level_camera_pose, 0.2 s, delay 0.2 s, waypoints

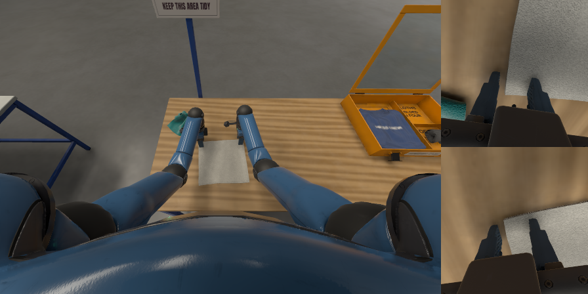R 121 771 495, 1 100 -9, 7 -9 -99, 40. L -118 771 477, 1 100 -9, 7 -9 -99, 40. Base. Head 0 60. Camera 788, 0 87 50, 100 0 0
R530693374501600491507491401040 L470693369501600491507491401040 B500500500 E500500

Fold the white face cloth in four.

R530694374 B500499500 E504496
